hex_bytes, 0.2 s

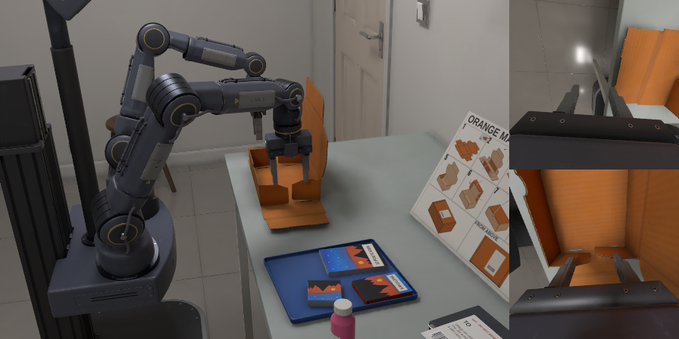R 54 659 1379, 2 100 0, 99 -2 11, 67. L -29 692 1789, 1 100 -7, 12 -7 -99, 51. Base. Camera 733, -2 42 91, 100 6 0

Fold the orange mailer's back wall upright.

8008008008008008005CE8037FA80180080080088A800800800
